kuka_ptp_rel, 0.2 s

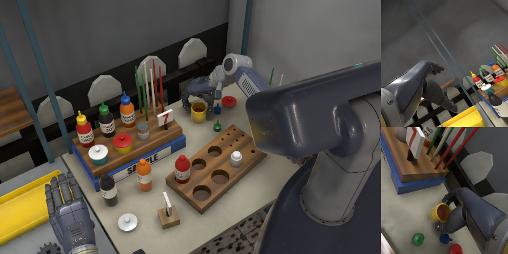R joints 54 46 -35 50 51 -64 -50, 565 -475 52, 0 0 -100, 97 26 0, 58, tips 15 10 124, 23 84 126, 6 82 126, -10 40 66, -21 39 59. L joints -46 -10 41 112 82 -24 -71, 508 79 254, 75 -43 -50, -43 25 -87, 96, tips 15 12 123, 21 -106 124, 4 -106 125, -13 -107 122, -28 -104 102. Torso joints 640. Base. Camera 2 336 1070, 39 -54 -75, -81 -59 0

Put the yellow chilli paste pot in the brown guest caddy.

R: PTP_REL {A1 -0.13, A2 0.10, A3 0.07, A4 -0.51, A5 0.13, A6 0.25, A7 -0.31}
R: GRIP(50.8)
R: SET_thumb({thumb_x 0.0, thumb_y 2.1, thumb_z 0.0})
R: SET_index({index_x -0.1, index_y -1.0, index_z 0.0})
R: SET_middle({middle_x 0.0, middle_y -2.8, middle_z 0.0})
